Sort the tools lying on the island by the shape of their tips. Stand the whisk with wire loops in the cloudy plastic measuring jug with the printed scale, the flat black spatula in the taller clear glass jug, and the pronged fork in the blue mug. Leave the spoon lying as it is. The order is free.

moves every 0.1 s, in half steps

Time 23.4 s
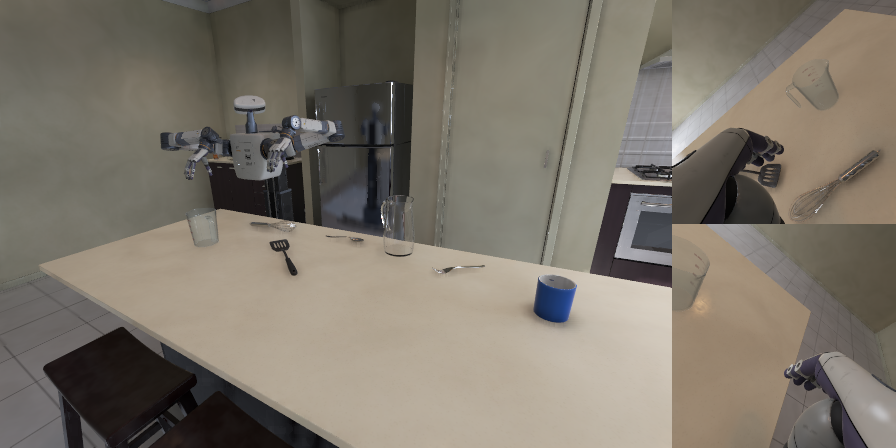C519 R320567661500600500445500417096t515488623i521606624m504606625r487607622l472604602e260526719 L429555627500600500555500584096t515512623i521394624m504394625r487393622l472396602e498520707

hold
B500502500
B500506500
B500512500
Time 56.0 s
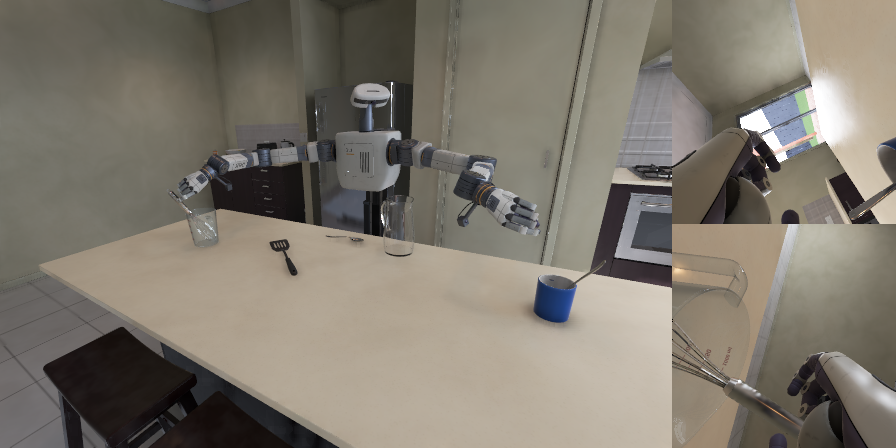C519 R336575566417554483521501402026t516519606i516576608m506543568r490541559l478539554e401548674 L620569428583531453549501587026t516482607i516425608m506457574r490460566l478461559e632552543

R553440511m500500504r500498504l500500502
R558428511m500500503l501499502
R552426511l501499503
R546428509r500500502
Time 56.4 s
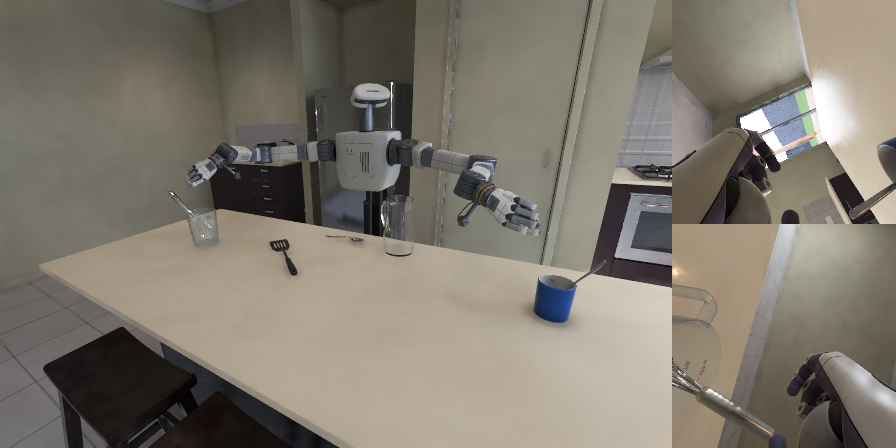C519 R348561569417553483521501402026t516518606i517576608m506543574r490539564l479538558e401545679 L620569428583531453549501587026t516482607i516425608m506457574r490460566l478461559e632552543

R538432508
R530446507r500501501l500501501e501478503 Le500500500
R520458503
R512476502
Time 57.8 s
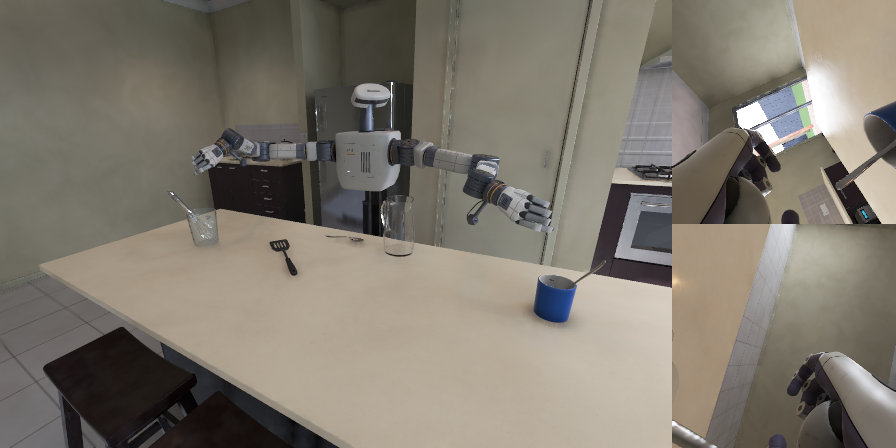C519 R360549559419554478527501404026t516518606i517576608m506543574r490540566l479539559e400541673 L633569433586530458543501590026t516482607i516425608m506457574r490460566l478461559e637552547

B500500553
B500500562
B500500569
B500500575
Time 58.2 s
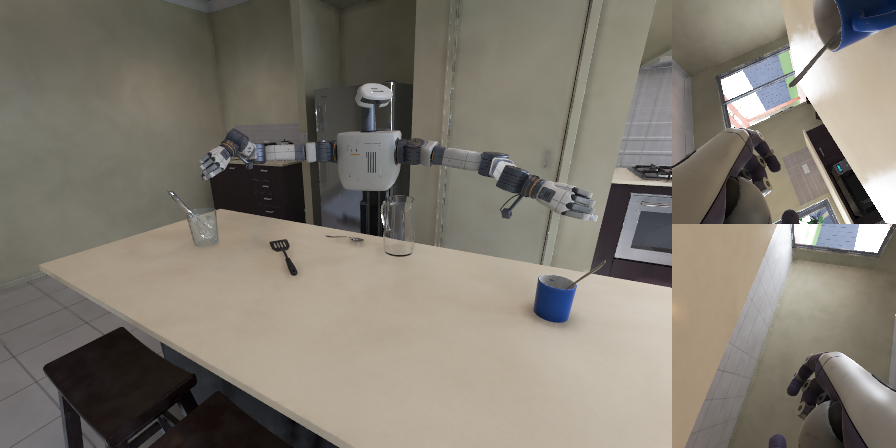C519 R381549527424554464544501410026t516518606i517576608m506543574r490540566l479539559e399541648 L673569453592531475526501597026t516482607i516425608m506457574r490460566l478461559e654552565

B500500579
B500500580
B500500579
B500500577
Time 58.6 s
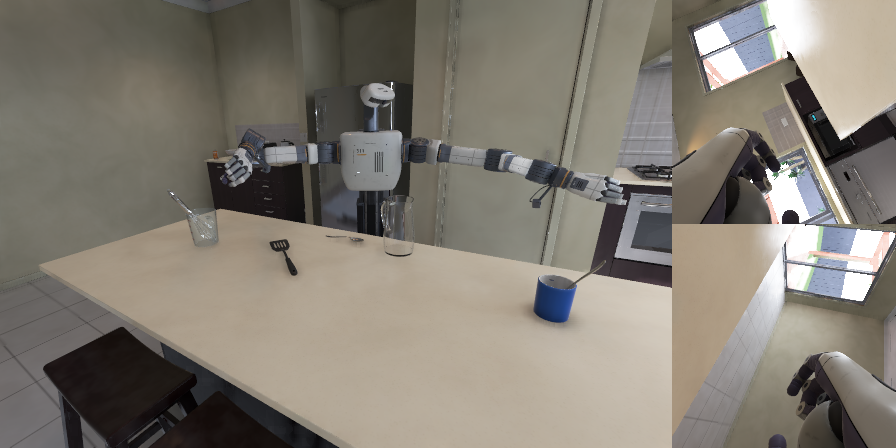C519 R415549493434554447564502423026t516518606i517576608m506543574r490540566l479539559e405541616 L716569489595531497503501600026t516482607i516425608m506457574r490460566l478461559e672552593

B500500572
B500500565
B500500557
B500500547
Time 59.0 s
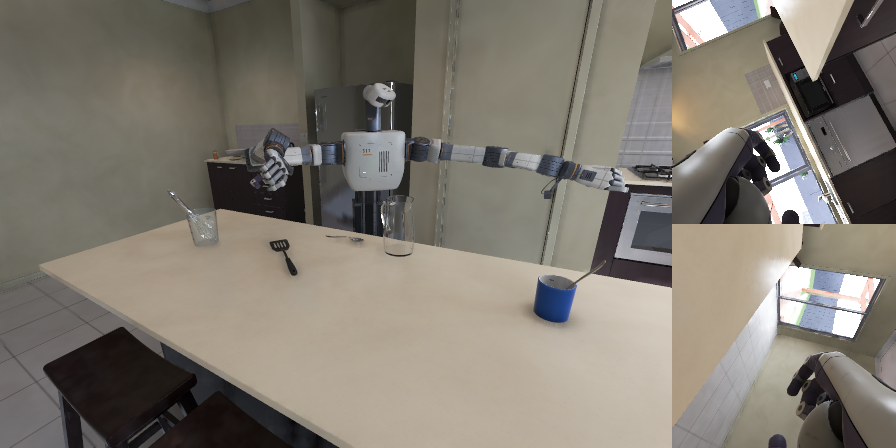C519 R444549474444554437576502434026t516518606i517576608m506543574r490540566l479539559e415541589 L742569521594531513487501599026t516482607i516425608m506457574r490460566l478461559e681552620

B500500535
B500500523
B500500511
hold
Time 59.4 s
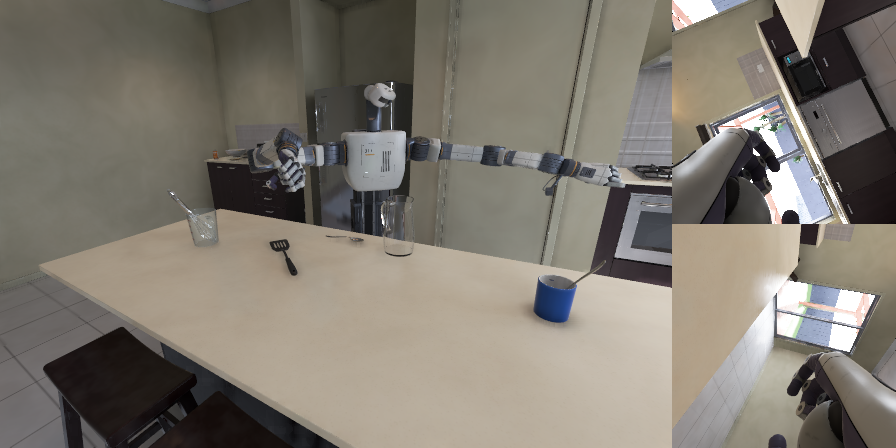C519 R458549467449554433580502440026t516518606i517576608m506543574r490540566l479539559e420541580 L752569536593531520479501598026t516482607i516425608m506457574r490460566l478461559e684552630

hold
hold
hold
hold
R499504502507496498500
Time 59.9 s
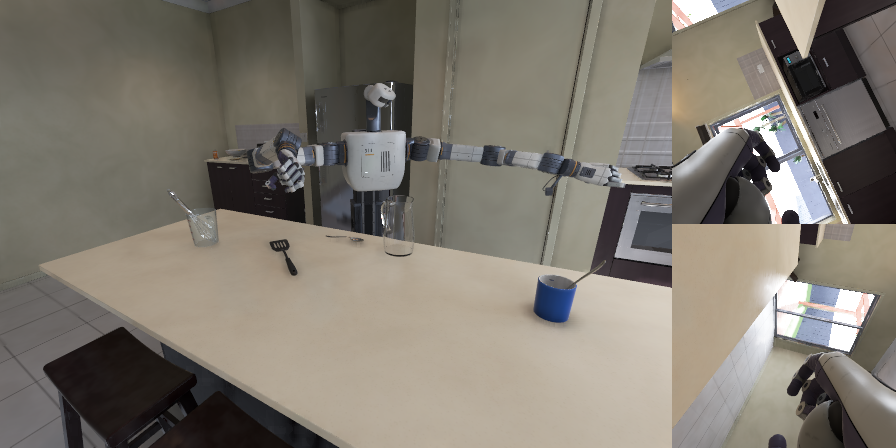C519 R458549468449554433580501440026t516518606i517576608m506543574r490540566l479539559e420541580 L751569536593531520479501598026t516482607i516425608m506457574r490460566l478461559e684552630

R498510506513490499500
R496516509522484498500
R495524513529480496500
R497528518532478495500
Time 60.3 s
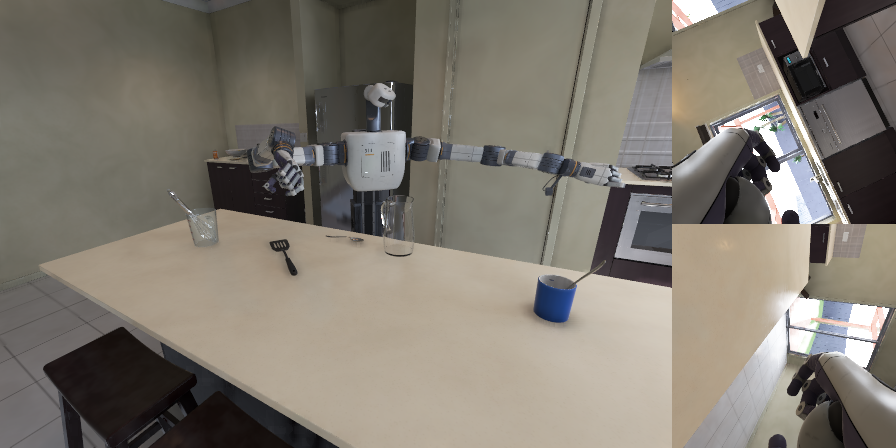C519 R457552469455562435585507447026t516518606i517576608m506543574r490540566l479539559e420540580 L751569536593531520479501598026t516482607i516425608m506457574r490460566l478461559e684552630

R496534522532476495500
R495538524532476495500
R495542526532478495500
R495548530534478494500
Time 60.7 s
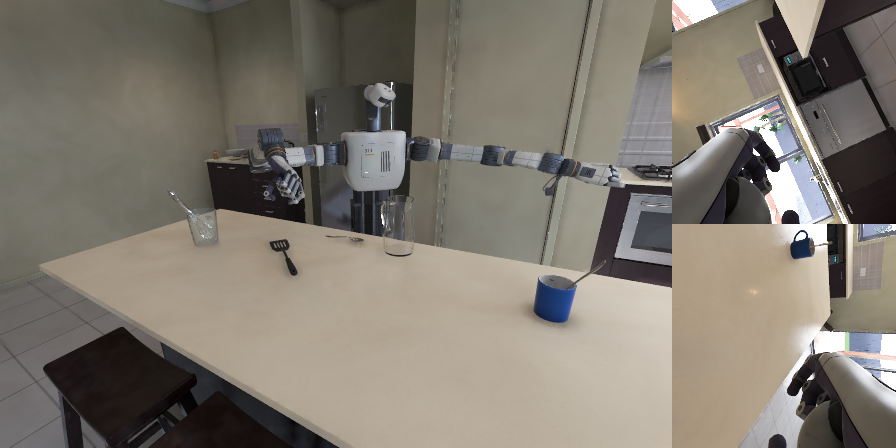C519 R457559474467576444592513464026t516518606i517576608m506543574r490540566l479539559e421540579 L751569536593531520479501598026t516482607i516425608m506457574r490460566l478461559e684552630

R496552535534478494500
R495556537534476496500
R495558537532476495500
R496564539532478495500
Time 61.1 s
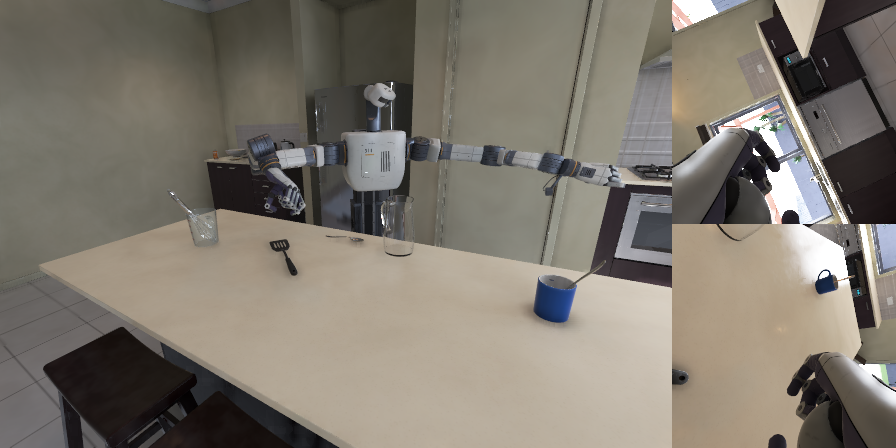C519 R457570481478589459597516483026t516518606i517576608m506543574r490540566l479539559e422543577 L751569536593531520479501598026t516482607i516425608m506457574r490460566l478461559e684552630

R495568541532478495500
R495572541534478496500e510514491
R495574541534478496500e513516488
R495578541534478496500e516516480
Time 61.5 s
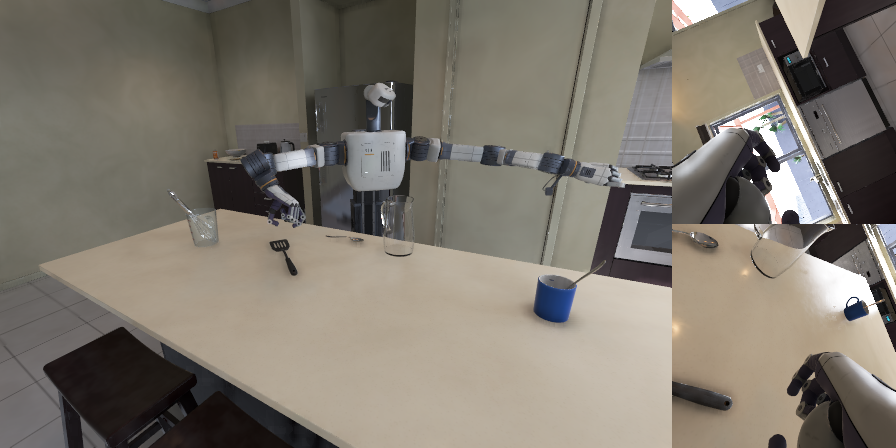C519 R456586492488597480599514504026t516518606i517576608m506543574r490540566l479539559e424546575 L751569536593531520479501598026t516482607i516425608m506457574r490460566l478461559e684551630

R495584541534476496500
R496586539532476495500
R497590537532478495500
R496592533531480497500
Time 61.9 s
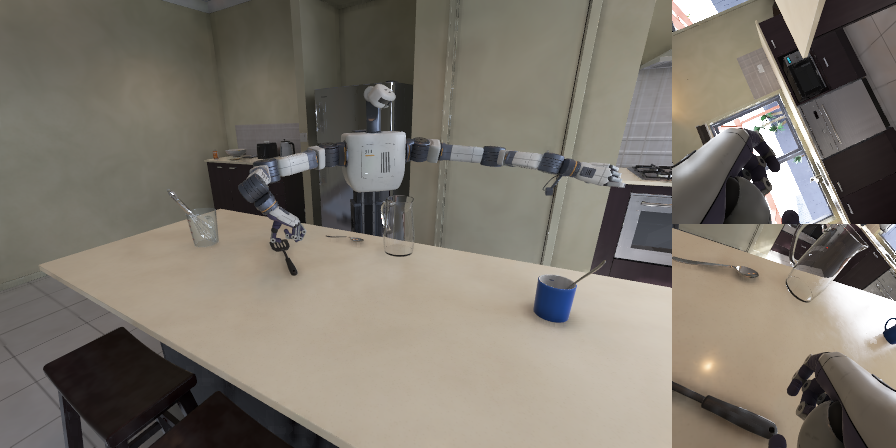C519 R455604500493600501597507523026t516518606i517576608m506543574r490540566l479539559e429552570 L751569536593531520479501598026t516482607i516425608m506457574r490460566l478461559e684552630

R498586527527480497500
R501574515520484497500
R500556506513490499500
R499532502
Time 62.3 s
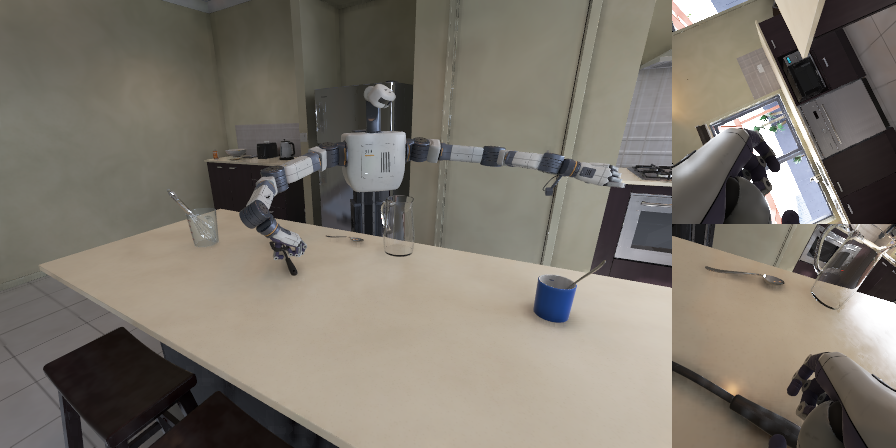C519 R455619505494599515594500534026t516518606i517576608m506543574r490540566l479539559e437559564 L751569536593531520479501598026t516482607i516425608m506457574r490460566l478461559e684552630

hold
hold
R500498500500500500500
hold
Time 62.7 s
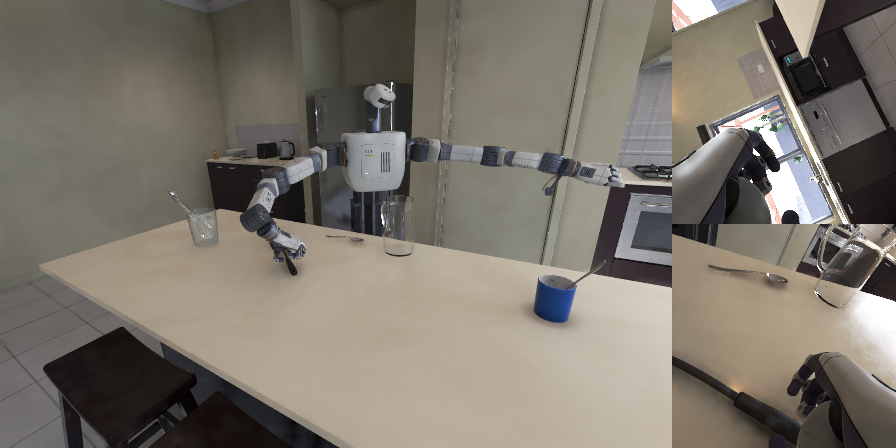C519 R455620505494599516594500535026t516518606i517576608m506543574r490540566l479539559e438559564 L751569536593531520479501598026t516482607i516425608m506457574r490460566l478461559e684552630

hold
R502502501t500502500i500498499
R499506502500502500500t500507499i501492498m500500498r500500498l500500499
R499510502t500502500i500497499m500501500r499500500l500499500
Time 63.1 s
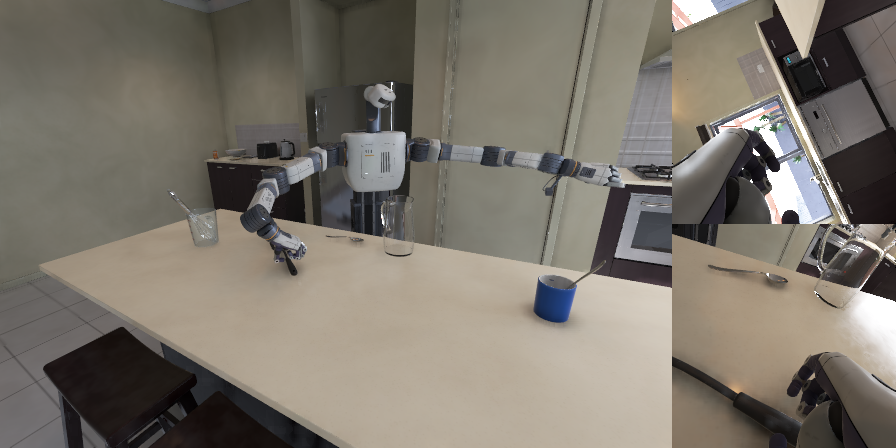C519 R455621505494599516594500534023t516520606i517573607m506543573r490540565l479539559e438560564 L751569536593531520479501598026t516482607i516425608m506457574r490460566l478461559e684552630

R499512502502502501500t501508498i501493498m500500498r500500498l500500499
R499514502t500499500i500500501m500500501r500500501l500500501
R499514502t500504499i500495499m500500499r500501499l500501498
R499512502t500497501i499504501m500500502r500500502l500500501
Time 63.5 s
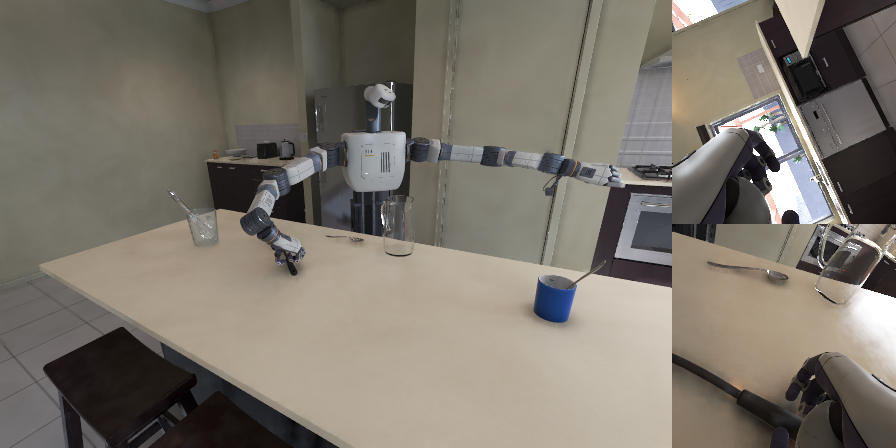C519 R455624506494598517594500534017t516524605i517568607m506543573r490540565l478539559e439561564 L751569536593531520479501598026t516482607i516425608m506457574r490460566l478461559e684552630

R500512500i499504501
R500512500
R500512500e505498498
R500512500
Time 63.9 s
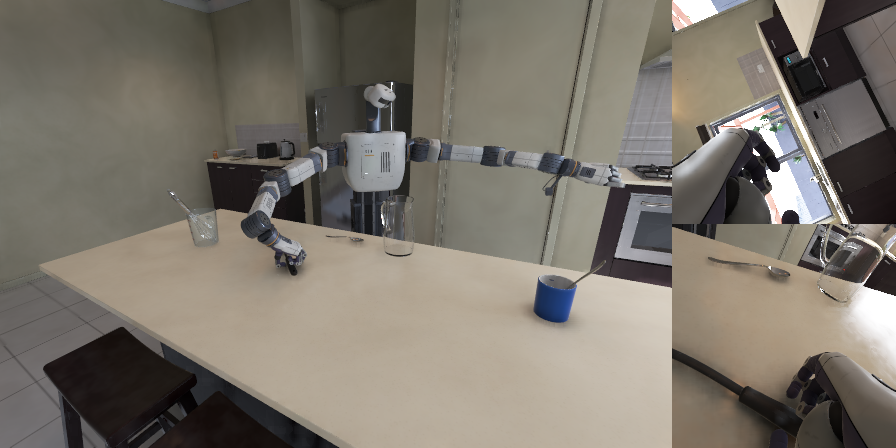C519 R455626506494598517594500534021t517522606i517572608m506543574r490540566l478539560e440562563 L751569536593531520479501598026t516482607i516425608m506457574r490460566l478461559e684552630

R500512500
R500514500
R500512500
R500500500
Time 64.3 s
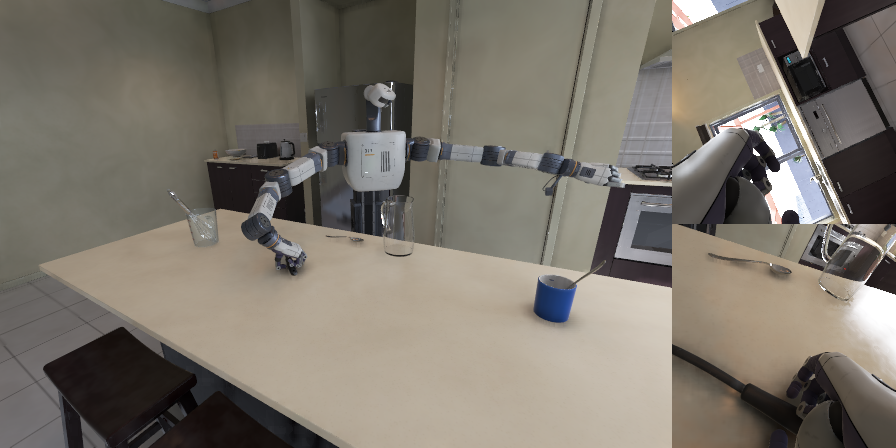C519 R455628506494598517594500534021t517522606i517572608m506543573r490540566l478539560e440562563 L751569536593531520479501598026t516482607i516425608m506457574r490460566l478461559e684552630

R498498499
hold
hold
hold
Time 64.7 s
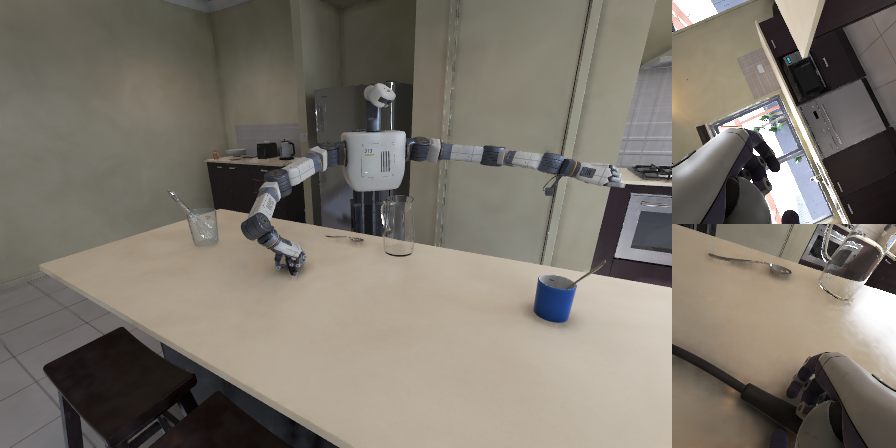C519 R455627506494598517594500534021t517522606i517572608m506543574r490540566l478539560e440562563 L751569536593531520479501598026t516482607i516425608m506457574r490460566l478461559e684552630

hold
Rt501505500i501495500
hold
Ri501495500
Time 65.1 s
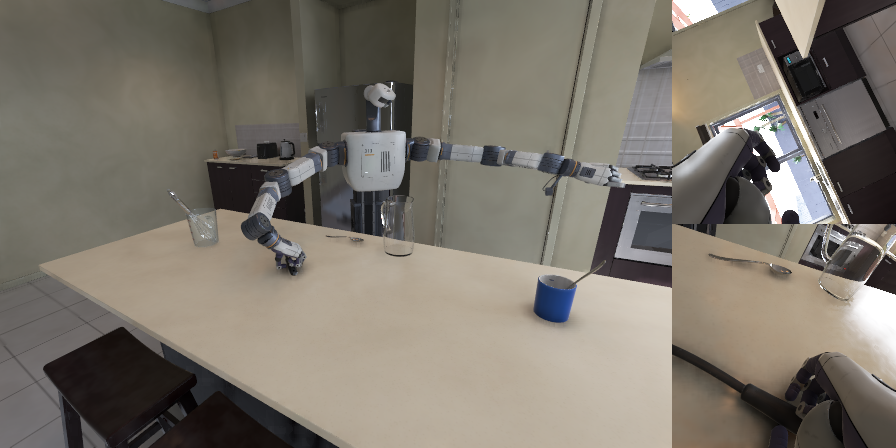C519 R455627506494598517594500534015t517526606i517568608m506543574r490540566l478539560e440562563 L751569536593531520479501598026t516482607i516425608m506457574r490460566l478461559e684552630

Rt500502500i500495500
Ri500495500
Rt500502500i500495500
Rt500498500i501495500
Rt500500499i500499500
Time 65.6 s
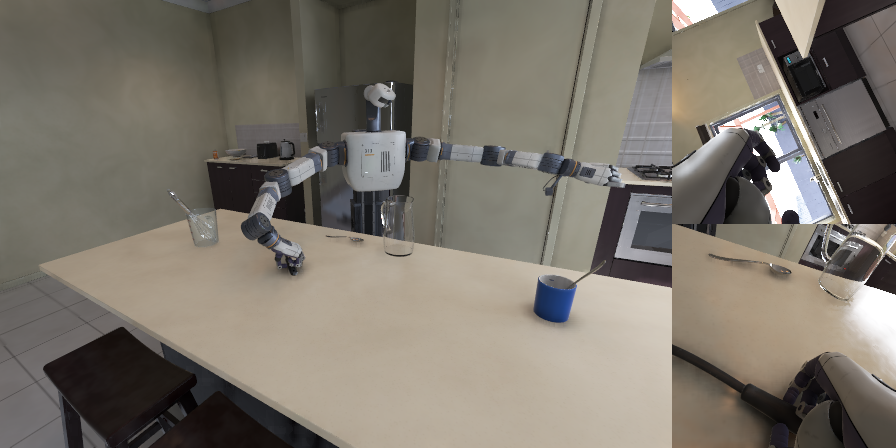C519 R455627506494598517594500534011t517527606i518563608m506543574r490540566l478539560e440562563 L751569536593531520479501598026t516482607i516425608m506457574r490460566l478461559e684552630

Rt501510496i502491495m500500498r500500498l501500498
Rt502520492i503485490m500500497r500500497
Rt502523489i504480487m500500497l501501497
Rt502521490i504481488m500500497r500500497
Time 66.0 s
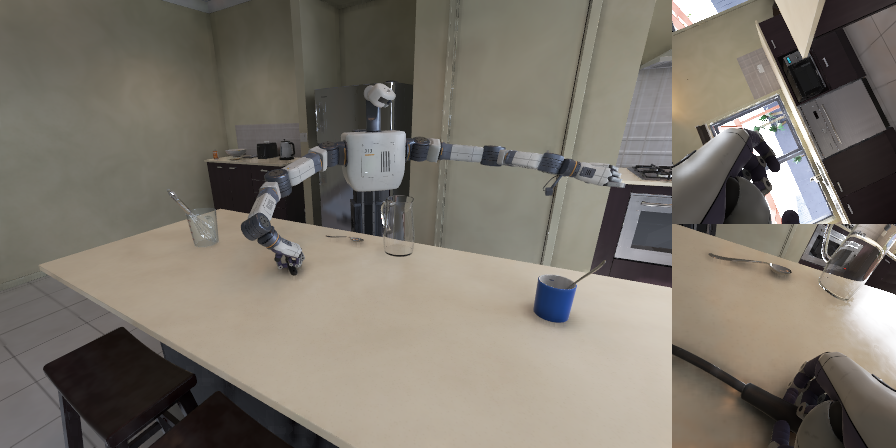C519 R455628506494598517594500534007t518530605i519561607m506543571r490540564l479540557e440562563 L751569536593531520479501598026t516482607i516425608m506457574r490460566l478461559e684552630

Rt502522489i504479487m500500497r500500497l501500498
Rm500500497r500500497l500500498
Rt503521489m500500497r500500497l500500498
hold
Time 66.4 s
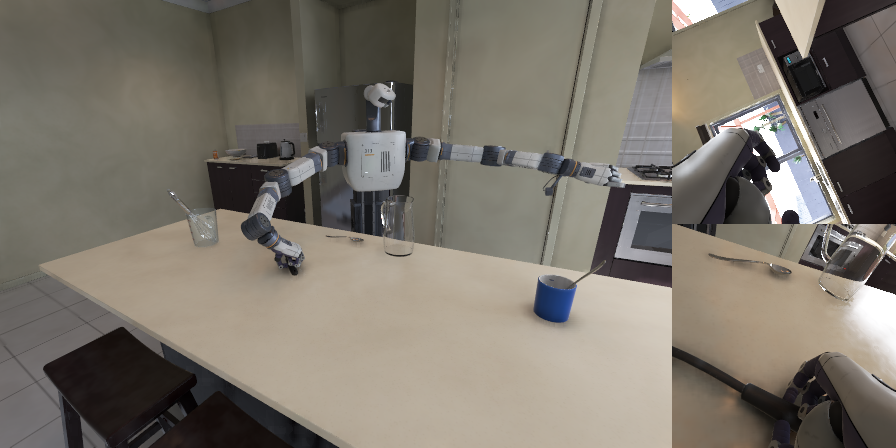C519 R455627506494598517594500534006t517531606i519562607m507544567r490540560l479540554e440562563 L751569536593531520479501598026t516482607i516425608m506457574r490460566l478461559e684552630

R502494501494500498500m500500497r500501497l500501498
R506486502489498496500
R511464504479496492500i504478486m500500497l500501498
R517442506472492489500m500501498r499501498l500501498
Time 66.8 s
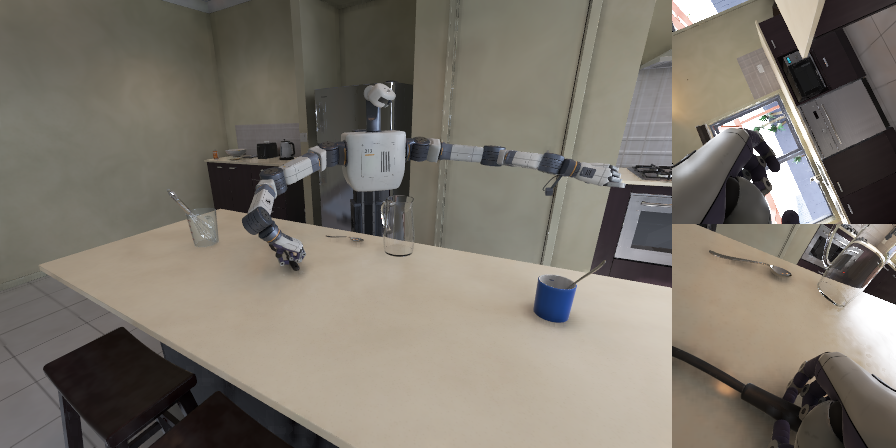C519 R457623506497600507593500536006t518531606i519562607m507544564r490541558l478541552e435561567 L751569536593531520479501598026t516482607i516425608m506457574r490460566l478461559e684552630

R521422508464490487500
R522414510463488484500
R521414512463488484500m500501499r500502499
R519418513466488483500e455468552
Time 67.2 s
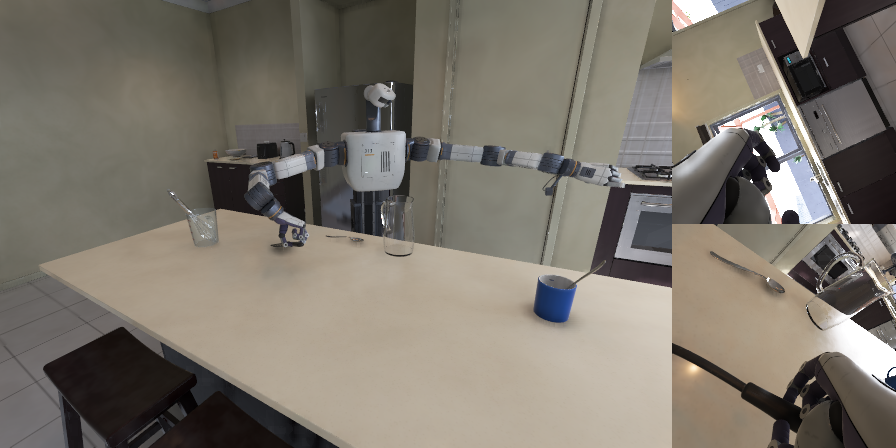C519 R461606507508598482590501543007t518531606i518562607m506545563r490542556l478542551e423555578 L751569536593531520479501598026t516482607i516425608m506457574r490460566l478461559e684552630

R512420519467488481500
R507422526467488481500
R501424537467488481500
R498424544469488480500
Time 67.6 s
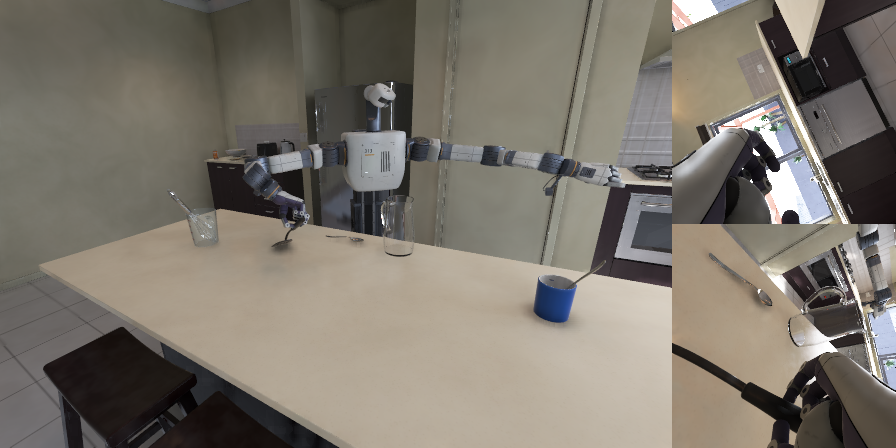C519 R463592511520591463587501549007t518531606i518562607m506545562r490543556l478542551e414550591 L751569536593531520479501598026t516482607i516425608m506457574r490460566l478461559e684552630

R495414547471490481500
R493404547475490482500
R494394545476490485500
R499392542478490485500
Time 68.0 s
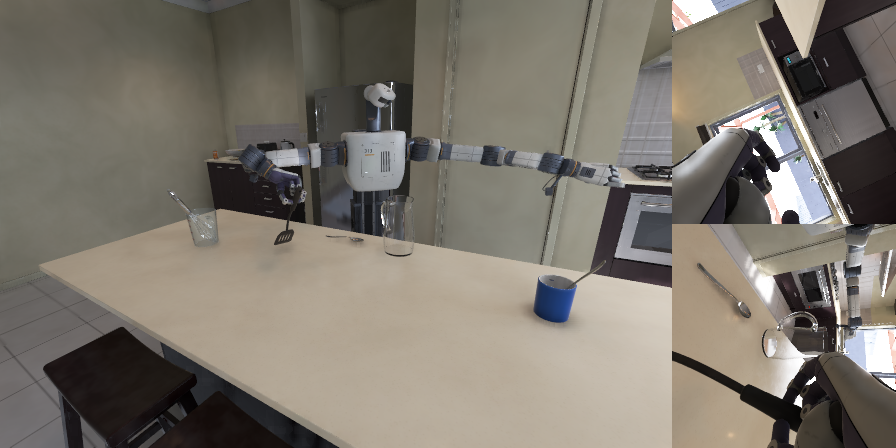C519 R463570521535577447583501556007t518531606i518562607m506545562r490543556l478542551e408544605 L751569536593531520479501598026t516482607i516425608m506457574r490460566l478461559e684552630

R504392540480492484500
R511392538480490484500
R518394537480490484500
R525396537480490484500
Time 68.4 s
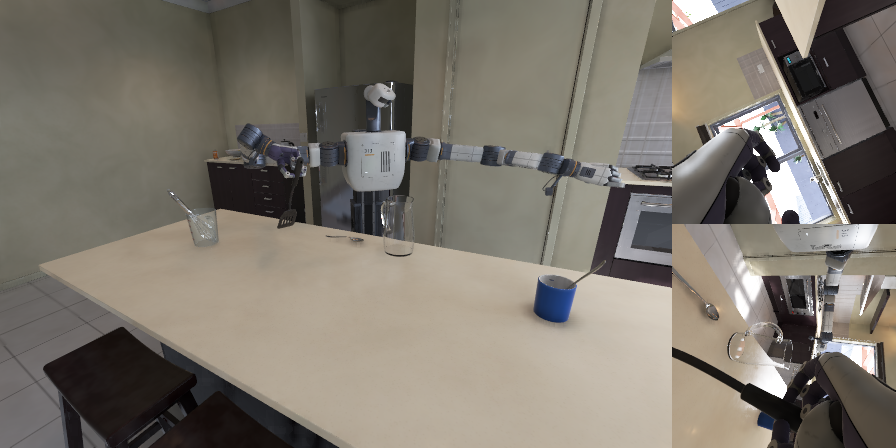C519 R466547528546564439579501561007t518531606i518562607m506545562r490543556l478542551e406541612 L751569536593531520479501598026t516482607i516425608m506457574r490460566l478461559e684552630

R534400536480490484500
R543402533480490484500
R553408528481490482500
R563412526481490482500
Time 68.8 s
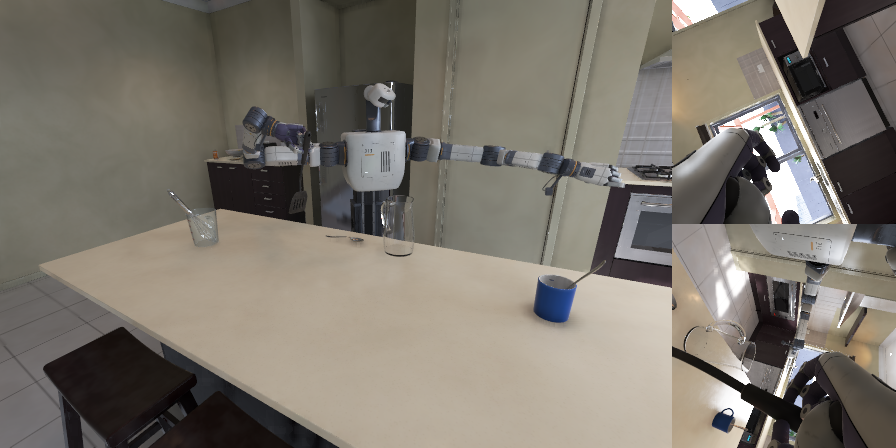C519 R476527535557550435575501566007t518531606i518562607m506545562r490543556l478542551e406540613 L751569536593531520479501598026t516482607i516425608m506457574r490460566l478461559e684552630

R573420523481490482500
R582426520481488482500
R591436515484488481500
R596444510485488482500e518498445
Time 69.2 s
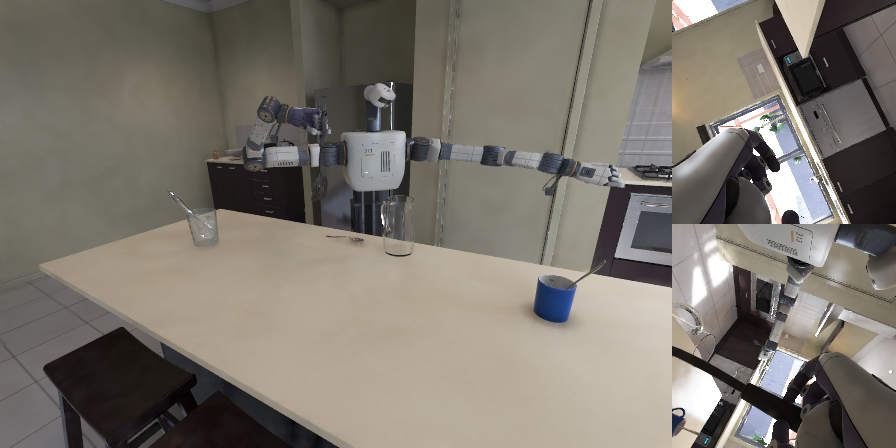C519 R490514538566536434570501571007t518531606i518562607m506545562r490543556l478542551e408540606 L751569536593531520479501598026t516482607i516425608m506457574r490460566l478461559e684552630

R602452506487490484500e522496440
R607460504486490486500e528494431
R611470499488490487500e536498422
R612476493492490488500e543494418
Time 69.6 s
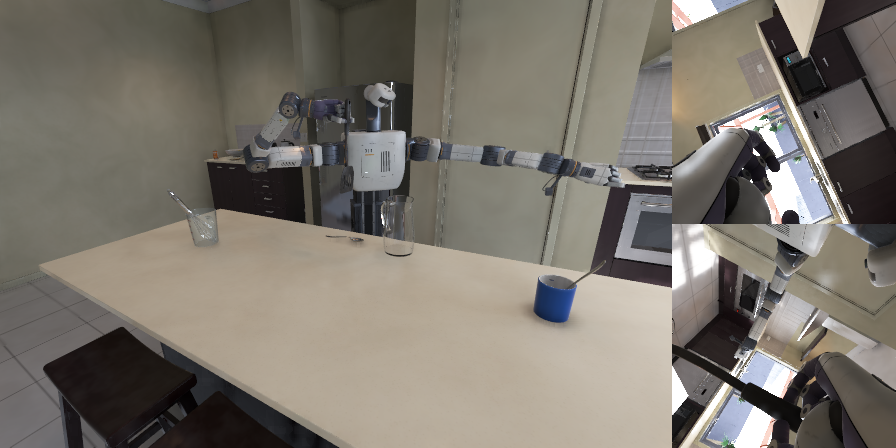C519 R515504539574522437564501576007t518531606i518562607m506545562r490543556l478542551e413539591 L751569536593531520479501598026t516482607i516425608m506457574r490460566l478461559e684552630

R612484486495490492500e554492411
R612490480497490497500e561488412
R612494476499490497500e568486414
R613498478498490499500e575484419
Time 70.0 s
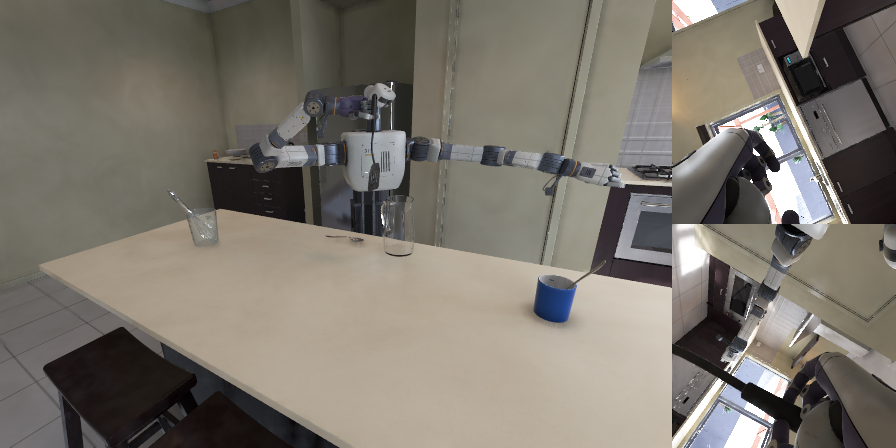C519 R535502535579519442560500580007t518531606i518562607m506545562r490543556l478542551e426537574 L751569536593531520479501598026t516482607i516425608m506457574r490460566l478461559e684552630

R608502479500490500500e576484428
R599506480500490500500e575492436
R581510483500490500500e563498451
R560514488500490500500e549502465
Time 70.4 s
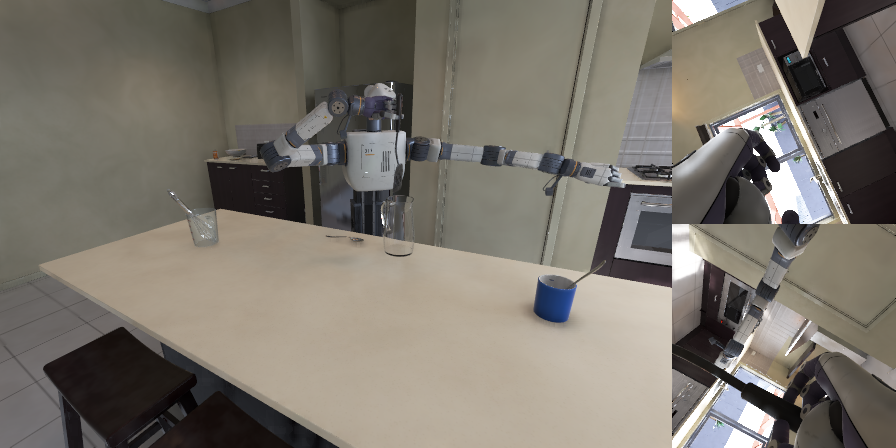C519 R556503531583519448553500585007t518531606i518562607m506545562r490543556l478542551e441535560 L751569536593531520479501598026t516482607i516425608m506457574r490460566l478461559e684552630

R535510492
R514504497
hold
hold
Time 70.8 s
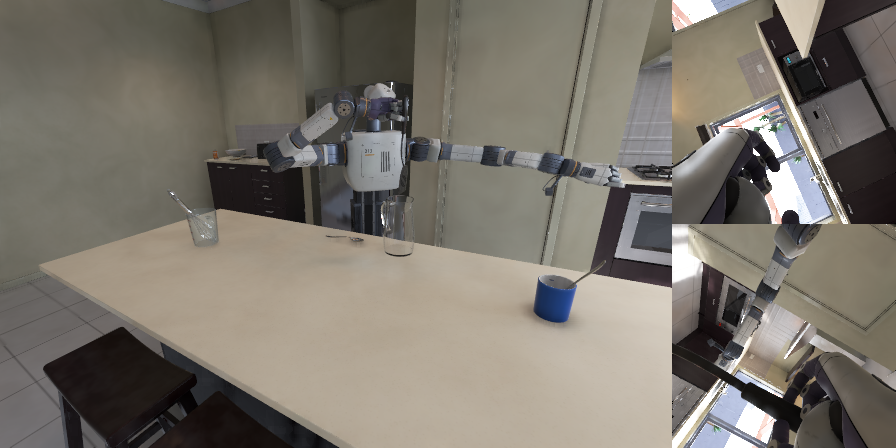C519 R561505530584519450551501586007t518531606i518562607m506545562r490543556l478542551e444535558 L751569536593531520479501598026t516482607i516425608m506457574r490460566l478461559e684552630

hold
hold
R498506499
R497510501
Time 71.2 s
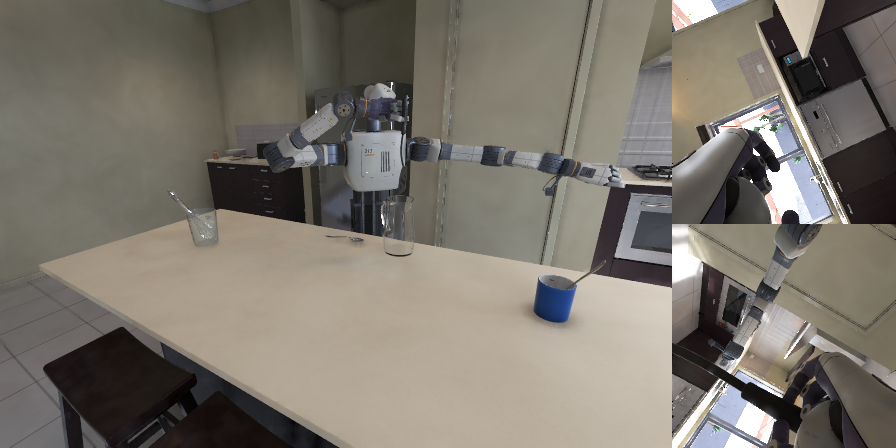C519 R560506530584519450551500586007t518531606i518562607m506545562r490543556l478542551e444535558 L751569536593531520479501598026t516482607i516425608m506457574r490460566l478461559e684552630

R497512503
R497510503
R497512501
R500512500
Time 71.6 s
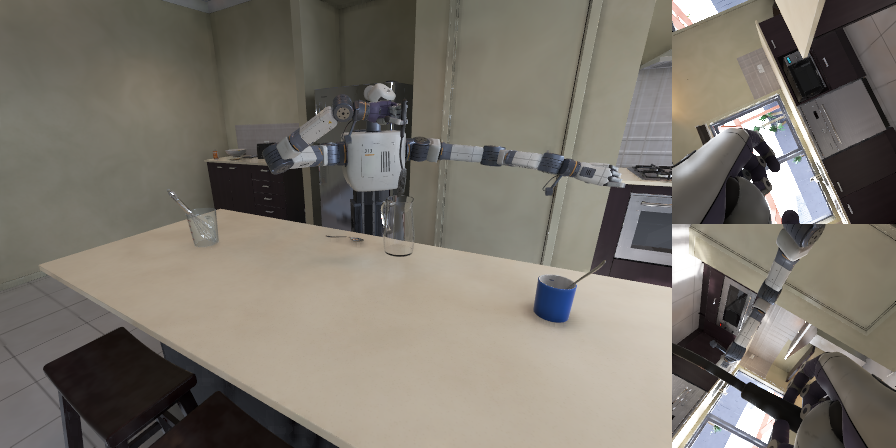C519 R560508531584519449551500586007t518531606i518562607m506545562r490543556l478542551e443537558 L751569536593531520479501598026t516482607i516425608m506457574r490460566l478461559e684552630

R500512500
R500512500
R500512500
R502512501
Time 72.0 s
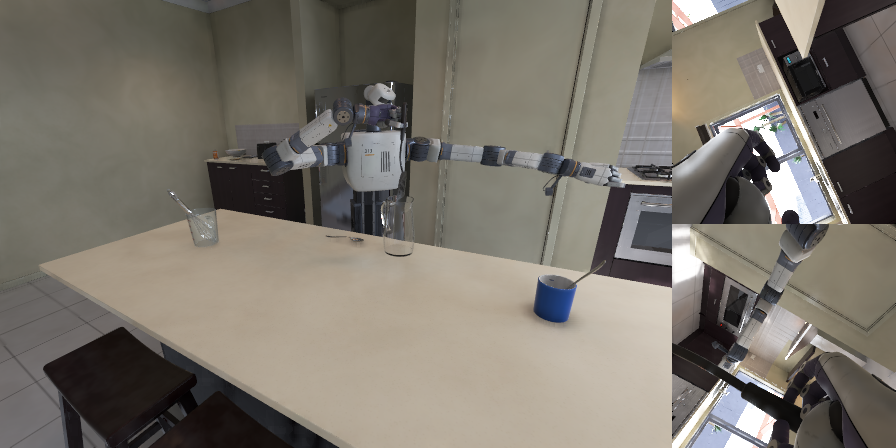C519 R560511531584519450551500586007t518531606i518562607m506545562r490543556l478542551e443539559 L751569536593531520479501598026t516482607i516425608m506457574r490460566l478461559e684552630

R500512500
R500512500
R500512500
R500512500
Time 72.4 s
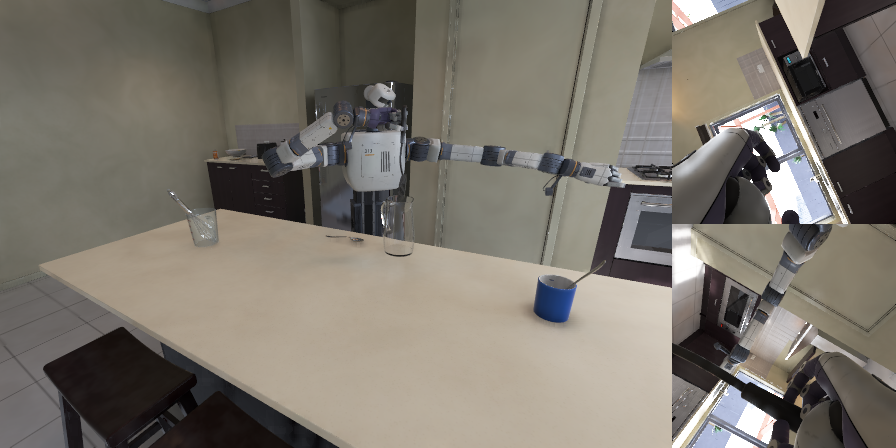C519 R560513531584519450551501586007t518531606i518562607m506545562r490543556l478542551e442540559 L751569536593531520479501598026t516482607i516425608m506457574r490460566l478461559e684552630

R500512500
R500508500
hold
hold
R500504500
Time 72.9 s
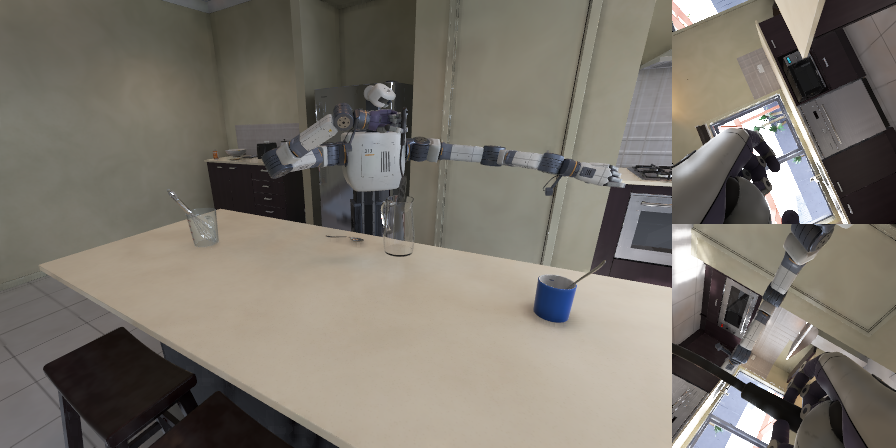C519 R560514531584519450551500586007t518531606i518562607m506545562r490543556l478542551e442541559 L751569536593531520479501598026t516482607i516425608m506457574r490460566l478461559e684552630

R500518500e494504504
R500540500500500504500e489508507
R500568500e486530510
R500592500e484544513
